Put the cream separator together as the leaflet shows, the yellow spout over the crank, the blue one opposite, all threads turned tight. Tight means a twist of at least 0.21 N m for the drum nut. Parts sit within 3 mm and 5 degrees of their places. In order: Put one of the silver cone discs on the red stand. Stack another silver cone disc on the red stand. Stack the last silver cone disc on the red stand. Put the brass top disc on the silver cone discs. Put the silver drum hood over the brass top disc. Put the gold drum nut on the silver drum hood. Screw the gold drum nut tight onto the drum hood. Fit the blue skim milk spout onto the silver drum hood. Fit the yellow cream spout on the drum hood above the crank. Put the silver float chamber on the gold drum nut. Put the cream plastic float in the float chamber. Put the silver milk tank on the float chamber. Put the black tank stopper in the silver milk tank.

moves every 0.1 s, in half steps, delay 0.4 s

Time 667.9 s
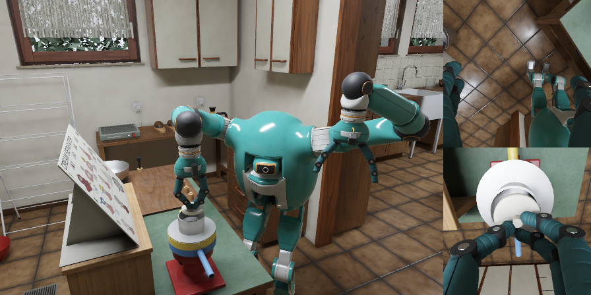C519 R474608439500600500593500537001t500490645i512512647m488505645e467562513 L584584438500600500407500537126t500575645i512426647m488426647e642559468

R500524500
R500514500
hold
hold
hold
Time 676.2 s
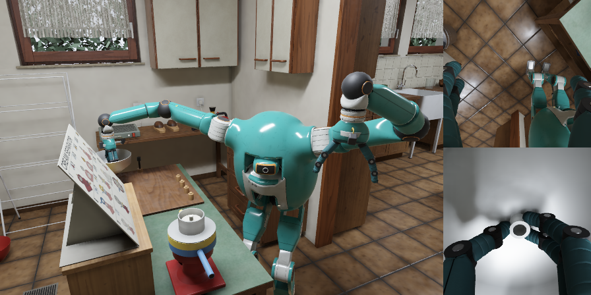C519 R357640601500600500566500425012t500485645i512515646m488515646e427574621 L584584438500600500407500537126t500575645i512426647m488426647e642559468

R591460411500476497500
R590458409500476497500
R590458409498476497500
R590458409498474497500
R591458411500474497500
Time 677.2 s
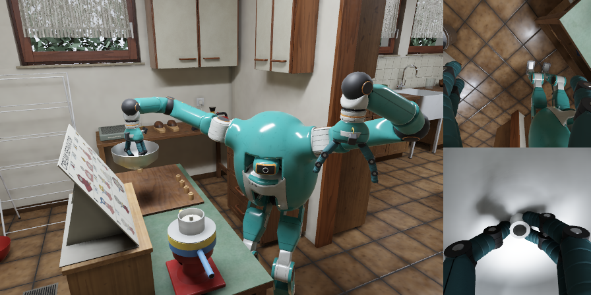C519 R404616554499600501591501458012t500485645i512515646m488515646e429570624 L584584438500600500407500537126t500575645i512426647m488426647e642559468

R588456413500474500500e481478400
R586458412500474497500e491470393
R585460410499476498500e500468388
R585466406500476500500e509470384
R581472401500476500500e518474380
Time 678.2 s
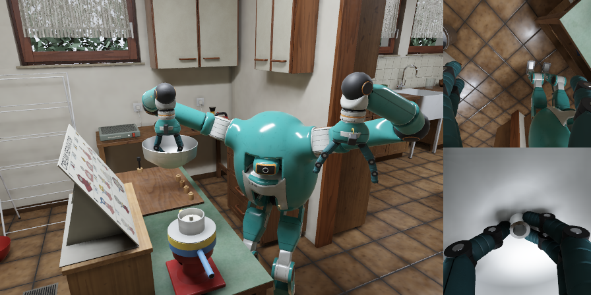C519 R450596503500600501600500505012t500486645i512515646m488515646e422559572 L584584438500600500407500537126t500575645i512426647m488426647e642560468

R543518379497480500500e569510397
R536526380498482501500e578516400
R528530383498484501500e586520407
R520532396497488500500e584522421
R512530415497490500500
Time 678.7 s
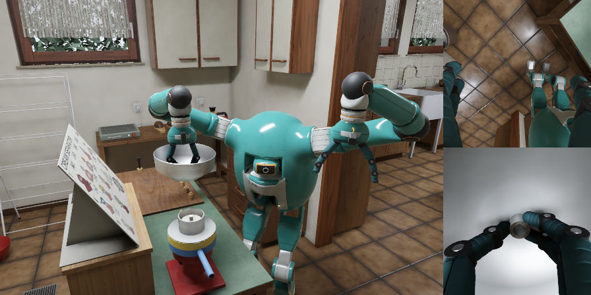C519 R466596472500600501597500525012t500486645i512515646m488515646e436556540 L584584438500600500407500537126t500575645i512426647m488426647e642559468

R505522436
R501516454
R498508474
hold
R497498500
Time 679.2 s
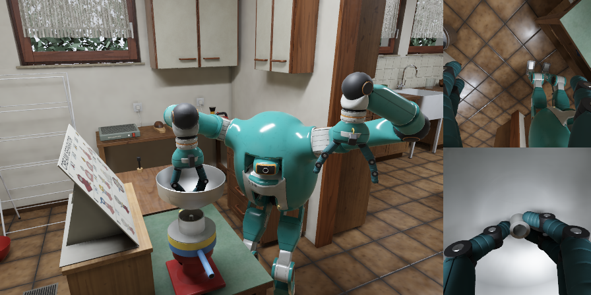C519 R473604444501600501593499537012t500486645i512515646m488515646e459562517 L584584438500600500407500537126t500575645i512426647m488426647e642560468

hold
Rt500516493m500486494
R500502500
R498506501500500497500
R497510502501500494500
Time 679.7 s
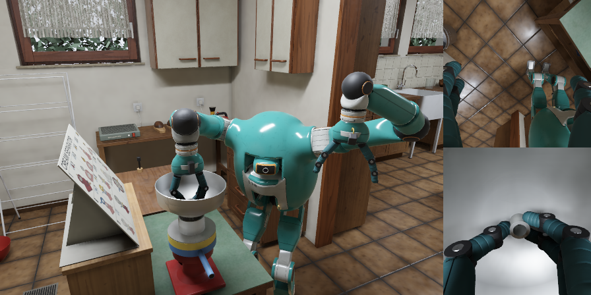C519 R472606439500600500593500537012t500486645i512515646m488515646e467565512 L584584438500600500407500537126t500575645i512426647m488426647e642560468

R497510502500500493500
R498508501500500493500
R498508501
R501510502
R501510502
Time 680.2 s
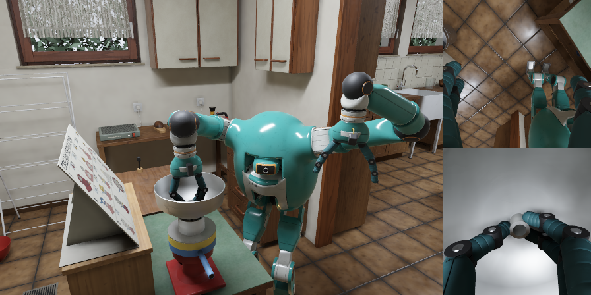C519 R472608440503600500593497537012t500485645i512515646m488515646e466566512 L584584438500600500407500537126t500575645i512426647m488426647e642560468

R500508500
R500506500
hold
hold
R500500500t500514494i500488495m500488495
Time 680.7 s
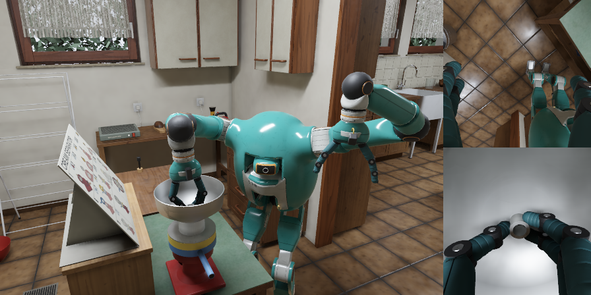C519 R472611440505600500593495537012t500485645i512515646m488515646e463567512 L584584438500600500407500537126t500575645i512426647m488426647e642560468

Rt500506498i500495498m500495498
Rt500499500i500501500m500501500
Rt500498500i500502500m500502500
Rt500497500i500503500m500503500
Rt500496500i500504500m500504500
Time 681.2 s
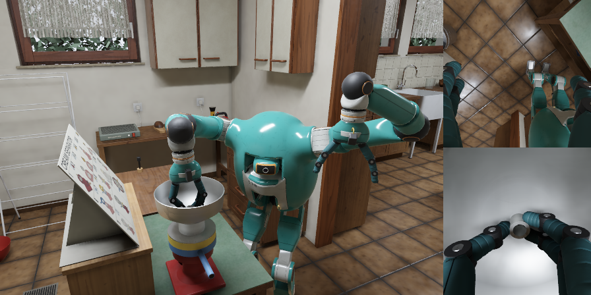C519 R472612440505600500593495537012t500485645i512515646m488515646e463568512 L584584438500600500407500537126t500575645i512426647m488426647e642560468

Rt500493500i500507500m500507500
hold
Ri500504500m500504500
hold
hold
R500498500
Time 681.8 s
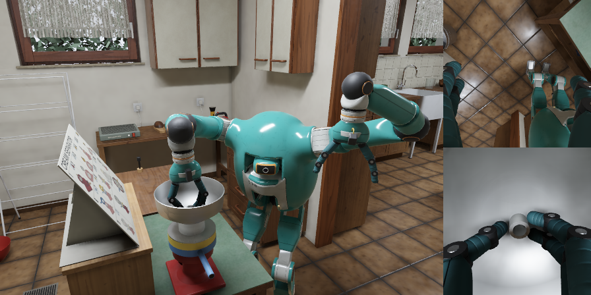C519 R472612440505600500593495537026t500479645i512521647m488521647e463568512 L584584438500600500407500537126t500575645i512426647m488426647e642560468

hold
R500496500499500506500
R501494502500500510500
R501482502500500510500
R500470500
R500452500
R500438500
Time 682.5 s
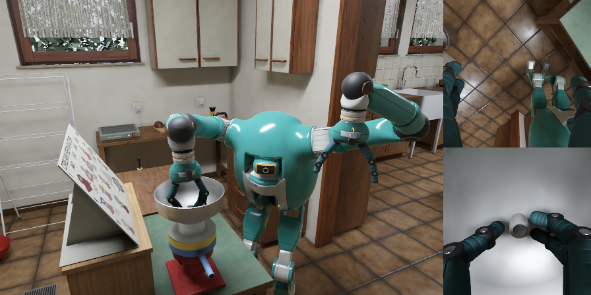C519 R472611440504600500593496537031t500476645i512524647m488524647e463568512 L584584438500600500407500537126t500575645i512426647m488426647e642560468

R500436500
R500444500
R500452500
R501462504
R502480503
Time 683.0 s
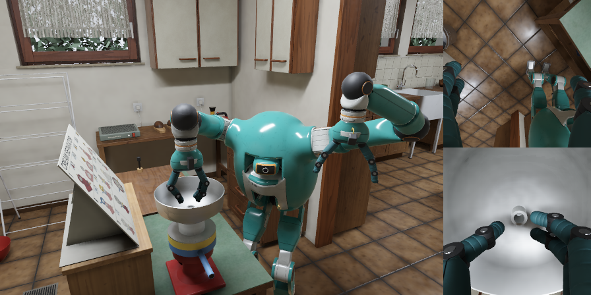C519 R472601440500600500593500537031t500476645i512524647m488524647e469563512 L584584438500600500407500537126t500575645i512426647m488426647e642560468

hold
hold
hold
R500500500
hold
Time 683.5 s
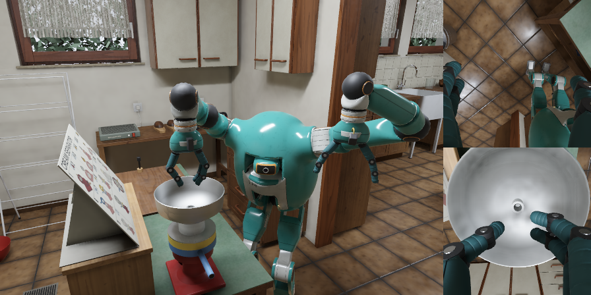C519 R472590441500600500593500537031t500476645i512524647m488524647e484559509 L584584438500600500407500537126t500575645i512426647m488426647e642560468

hold
R500496500 L500496500
R489486505502502509500e498486504 L501482502498500501500e502486503
R498444511495500506500e503456515 L501462504e503466508
R516388518488498501500e513422528 L502446506498500501500e498458507
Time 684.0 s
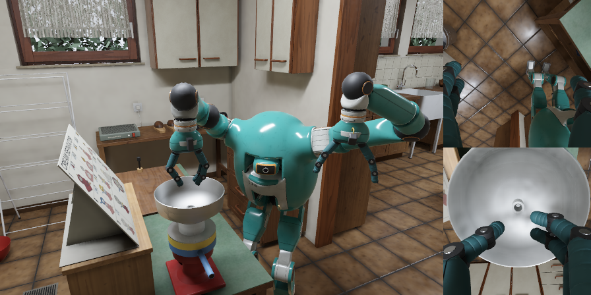C519 R472590441500600500593500537031t500476645i512524647m488524647e484559509 L584584438500600500407500537126t500575645i512426647m488426647e642560468

R523358528484498502500e520406537 L502444506498500501500e496458505
R520368530485500506500e518410539 L502452503498500501500e499458508
R515398527489500505500e515428534 L501466502e499464508
R514396529488500507500e516428538 L500468500e497466510
R516390535488500507500e516426543 L499468498e497466510
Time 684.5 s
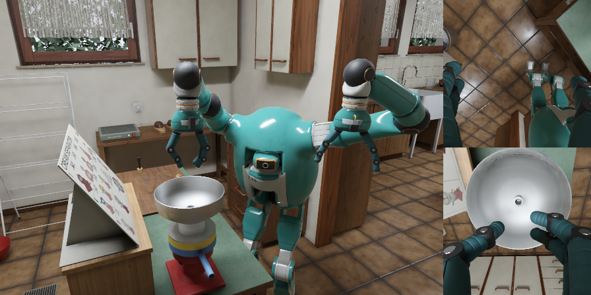C519 R473572444497600494593505537031t500476645i512524647m488524647e485550512 L584574439499600499407499537126t500575645i512426647m488426647e642554469

R518402539488500507500e516434543 L500476500e494470509
R518406539488500507500e516436545 L498482497e493474510
R515428531489500505500e527448540 L496496491503500498500e491474512
R507470512e523478518 L494510492
hold
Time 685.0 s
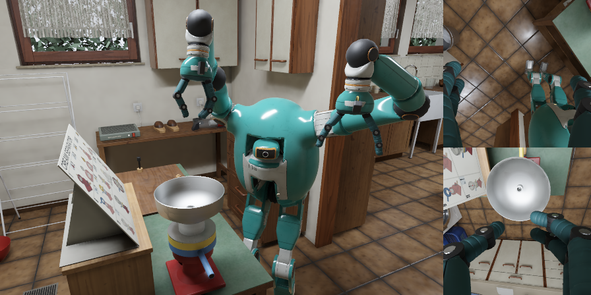C519 R478541452490598482592516536031t500476645i512524647m488524647e490527523 L584564439499600499407499537126t500575645i512426647m488426647e641543472

hold
L502488499498500501500
hold
R502498509i500499500m500499500e463494510
R494506512499502498500e415488523 L500498500
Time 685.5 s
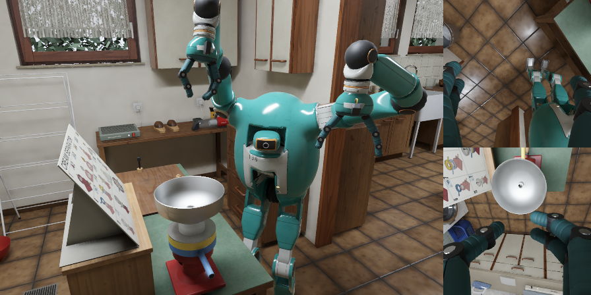C519 R480532456488597477592520535031t500476645i512524647m488524647e495518530 L584565438500600501407500537126t500575645i512426647m488426647e639540473

R486510518
R481518529500502497500
R480520547500504497500
R472530560502506496500
R461542578504506495500e395506570
